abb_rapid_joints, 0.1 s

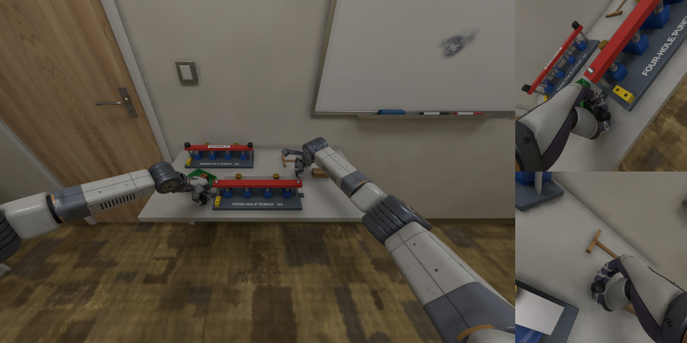R joints 68 17 -55 46 40 -60 27, 789 -193 5, 0 0 -100, 100 -3 0, 20, tips 15 29 124, 24 64 125, 6 65 126, -10 41 57, -21 40 52. L joints 79 52 -93 96 62 -47 33, 617 219 4, 0 1 -100, -93 37 1, 19, tips 15 -30 124, 24 -64 126, 5 -65 125, -10 -41 57, -22 -41 52. Torso joints 561. Base. Head 0 38. Camera 137 0 529, 79 0 -62, 0 -100 0
T_ROB_R: MoveAbsJ [67.9,16.7,-55.4,45.9,39.6,-60.2,27.1], vmax, fine, tool0;
T_ROB_R: g_MoveTo 20.1;
T_ROB_R: Set_thumb [15.2,29.3,124.3];
T_ROB_R: Set_index [24.1,64.3,125.4];
T_ROB_R: Set_middle [6.0,64.6,125.6];
T_ROB_R: Set_ring [-9.9,41.1,57.0];
T_ROB_R: Set_little [-21.2,40.1,51.9];
T_ROB_L: MoveAbsJ [79.2,51.9,-93.0,96.5,62.3,-46.9,33.2], vmax, fine, tool0;
T_ROB_L: g_MoveTo 19.0;
T_ROB_L: Set_thumb [14.9,-30.2,124.2];
T_ROB_L: Set_index [23.8,-63.5,125.7];
T_ROB_L: Set_middle [5.5,-64.9,125.0];
T_ROB_L: Set_ring [-9.9,-41.1,57.1];
T_ROB_L: Set_little [-21.6,-41.1,51.6];
Set_torso [560.8];
Set_base [0.0,0.0,0.0];
Set_head [0.2,38.2];

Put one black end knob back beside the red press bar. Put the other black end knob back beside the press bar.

T_ROB_R: MoveAbsJ [68.7,16.9,-55.1,46.7,39.8,-61.6,27.0], vmax, fine, tool0;
T_ROB_R: g_MoveTo 5.2;
T_ROB_R: Set_thumb [15.4,40.2,121.7];
T_ROB_R: Set_index [23.4,59.6,124.2];
T_ROB_R: Set_middle [5.8,58.1,123.4];
T_ROB_R: Set_ring [-10.0,41.2,56.7];
T_ROB_R: Set_little [-21.0,40.5,51.5];
T_ROB_L: MoveAbsJ [80.2,52.2,-92.4,97.0,63.4,-48.1,32.7], vmax, fine, tool0;
T_ROB_L: g_MoveTo 4.4;
T_ROB_L: Set_thumb [15.9,-46.3,119.2];
T_ROB_L: Set_index [22.1,-54.9,122.3];
T_ROB_L: Set_middle [5.4,-56.5,121.9];
T_ROB_L: Set_ring [-10.4,-41.5,56.8];
T_ROB_L: Set_little [-21.4,-41.4,50.7];
Set_base [0.1,0.0,0.0];
